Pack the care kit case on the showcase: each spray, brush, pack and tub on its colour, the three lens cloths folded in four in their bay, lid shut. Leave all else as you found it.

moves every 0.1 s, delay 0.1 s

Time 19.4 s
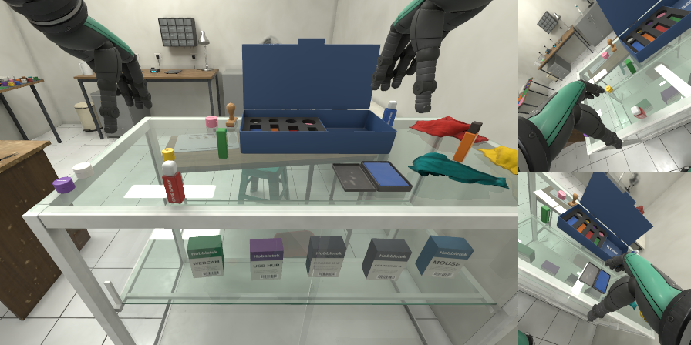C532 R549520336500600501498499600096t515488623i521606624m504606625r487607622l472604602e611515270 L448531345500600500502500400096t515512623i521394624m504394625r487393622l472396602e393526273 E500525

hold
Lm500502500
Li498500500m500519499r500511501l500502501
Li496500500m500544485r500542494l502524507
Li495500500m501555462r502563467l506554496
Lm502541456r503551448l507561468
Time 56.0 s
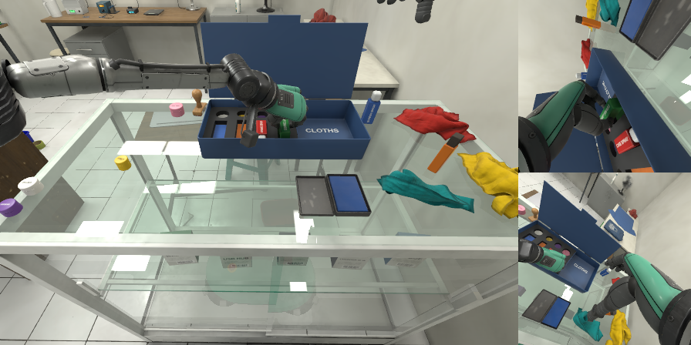C546 R549517350500600500499500600096t515488623i521606624m504606625r487607622l472604602e607517284 L516587378498580560400499499010t515472624i515438626m507455563r489457556l478458551e427526302 E500544

L499503499
L499503499500501498500
L499504500500501498500
L499506500
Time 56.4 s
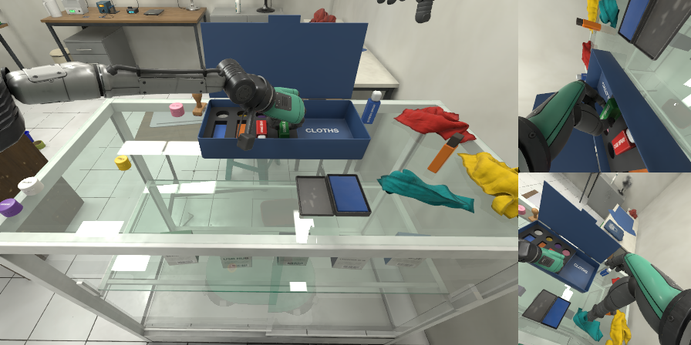C546 R549517350500600500499500600096t515488623i521606624m504606625r487607622l472604602e607517284 L516589378502580560400501501010t515472624i515438626m507455563r489457556l478458551e426529302 E500544

L499506500e500502500
L499506500e502500501
L500505500e501499500
L500505501
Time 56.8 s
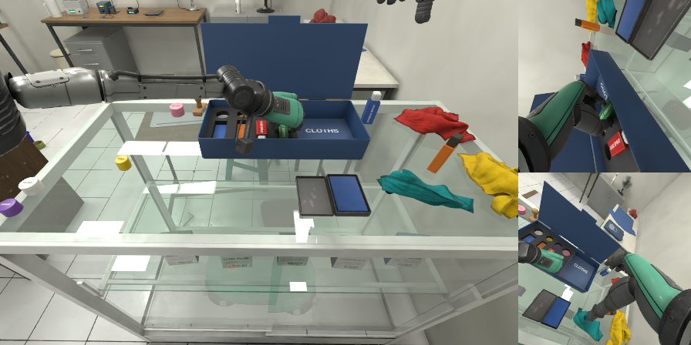C546 R549517350500600501499499600096t515488623i521606624m504606625r487607622l472604602e607518284 L516591377502580560400501501010t515472624i515438626m507455563r489457556l478458551e426529303 E500544

hold
hold
hold
Lt501491498i501510498
Lt500497499i500503499
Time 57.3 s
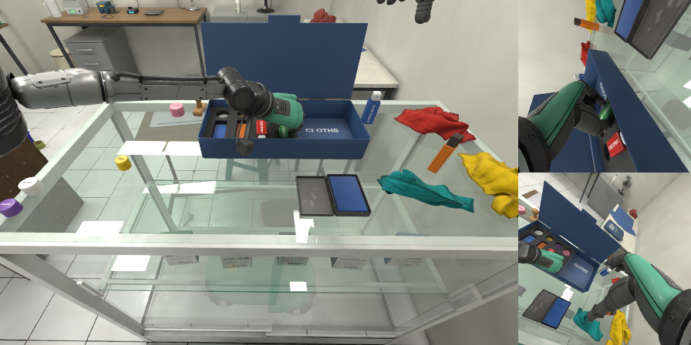C546 R549517350500600501499499600096t515488623i521606624m504606625r487607622l472604602e607517284 L516591378502580560400501501010t514471624i515438626m507455563r489457556l478458551e426529303 E500544

Lt500501500i500499500
Lt500501500i500499500
Lt501502500i500498500
Li500497500
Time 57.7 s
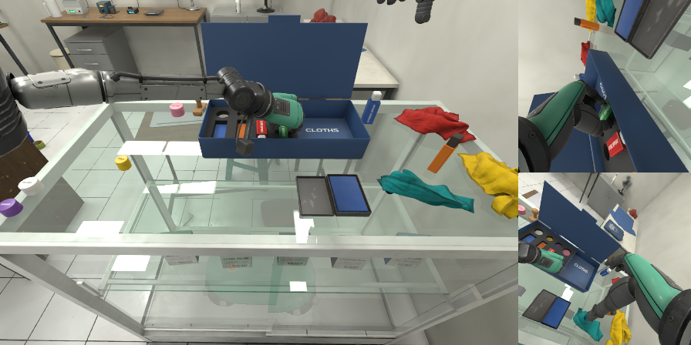C546 R549517350500600500499500600096t515488623i521606624m504606625r487607622l472604602e607517284 L516591378502580560400502501012t514474624i515436626m507455563r489457556l478458551e426529303 E500544

Lt501504500i500493500m500500502r500501501l500501501
Lt501505500i500493500m500502504r501503503
Li500493500m500501507r500502506l500501504
Lt502504501m500500506r500501504
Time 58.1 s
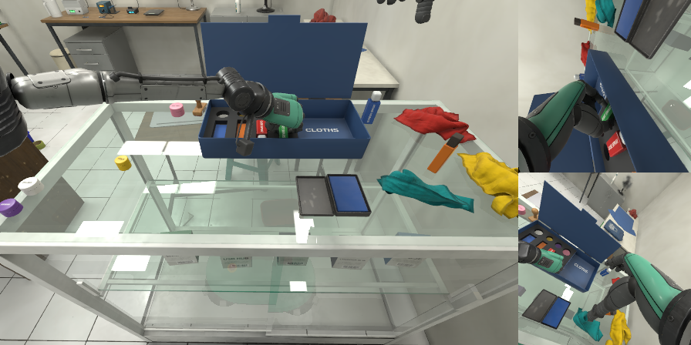C546 R549517350500600500499500600096t515488623i521606624m504606625r487607622l472604602e607517284 L516591378502580560400501501017t514476624i515431625m507457566r490460558l478459552e426529303 E500544

Lm500500506r500500503l501501506
Lt501498500i500502500m499500505r500500505l501501505
Lt502493499i501508499m500500501r500500503l501501503
Lt502488498i501512498m500500497r500499499l501499498
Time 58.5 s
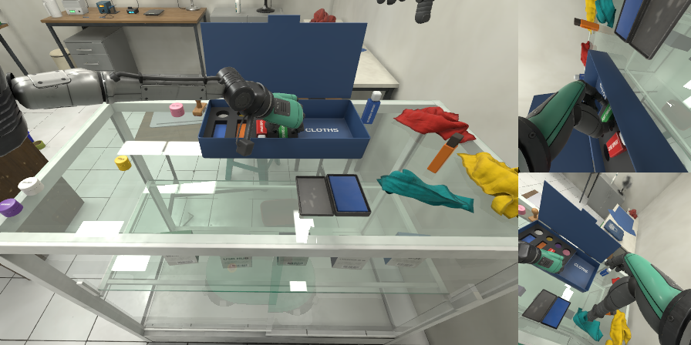C546 R549517350500600501499499600096t515488623i521606624m504606625r487607622l472604602e607517284 L516591378502580560400501501020t514478624i515429625m506457573r490460564l478461558e426529303 E500544

Lt502488497i501512497r500500497l501499497
Lt502493499i501506499m500500497r500500497
Lt501497500i500503500m500500497r500500497l500500498
Lt501499500i500501500m500500497l500500498
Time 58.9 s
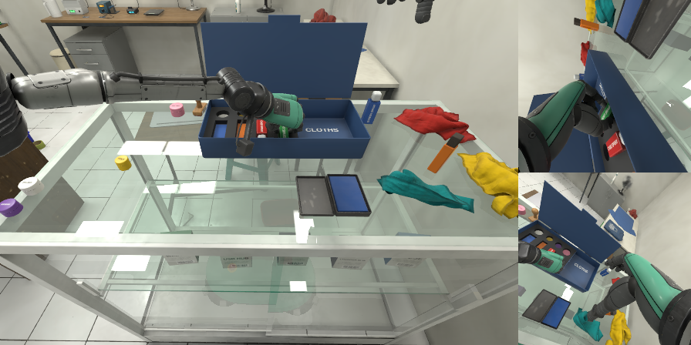C546 R549517350500600500499500600096t515488623i521606624m504606625r487607622l472604602e607517284 L516591378502580560400501501010t514471624i515436625m507457568r490460560l479460555e426529303 E500544

L500497499t501500500i500499500m500499498r500499499
L500492498t501501500m500499500r500499501l500500501
L500485498t501503501i500498501m500500502r500499502
L500481497m500500504r500500503l500501503
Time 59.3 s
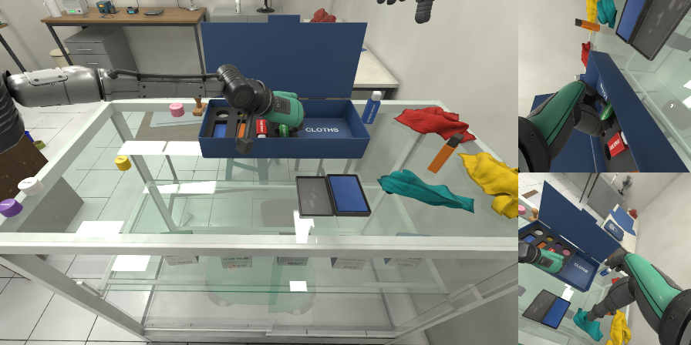C546 R549517350500600500499500600096t515488623i521606624m504606625r487607622l472604602e607517284 L516588377502580560400501501013t515473624i515434625m507456568r490459561l478460555e426528302 E500544

L500483497i499498500m500500504r500501503
L500488498t500502500i500498500m499500505r500501505l501501504
L500493499t500501500r500501503l500500502
Li500499500r500500502l500500502
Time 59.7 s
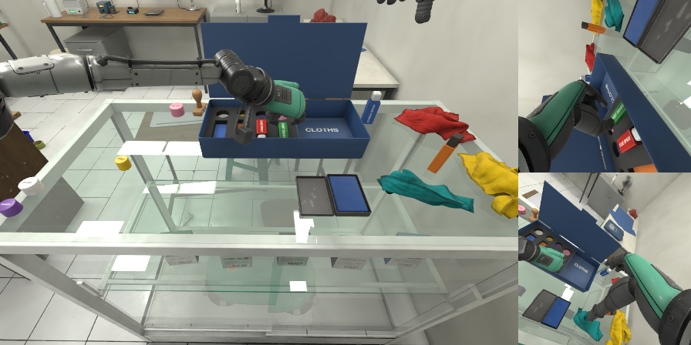C546 R549517350500600500499500600096t515488623i521606624m504606625r487607622l472604602e607517284 L516583376502580560400501501017t515475625i515431626m506457573r490460565l479461559e425526302 E500544

Lm500500501
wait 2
Ri499500500m500493500r500499500
Ri497500500m500467494r500480501l501492504
Ri495500500m501445473r501448487l503463506
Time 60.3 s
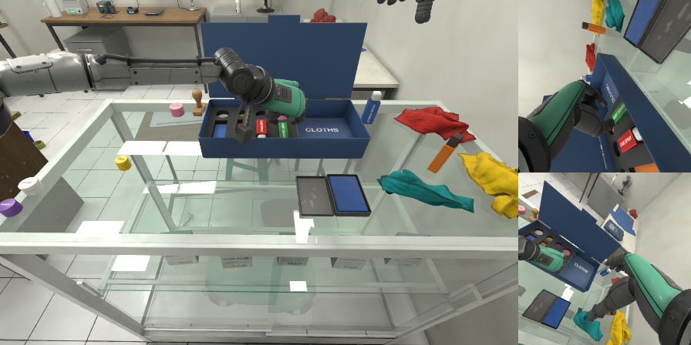C546 R549517350500600500499500600091t515488623i519606624m504583623r487594623l472599605e607517284 L516583376502580560400501501017t515476625i515431625m506457574r490460566l478461560e425526302 E500544

Ri495500500m502449457r502438457l507439486
Rm502473461r502459447l506447460
Rm501492478r502486461l505474456
Rm500498492r501499487l501496474
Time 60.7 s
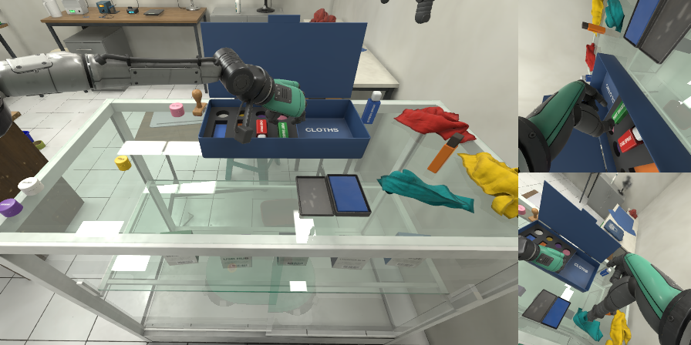C546 R549517350500600500499500600072t515488623i515605624m506544580r490540571l479538571e607517284 L516583376502580560400501501017t515476625i515431625m506457574r490460566l478461560e425526302 E500544

Rm500499495r500500498
Rr500500498
Rl500500498
hold
Rr500500498l500500498
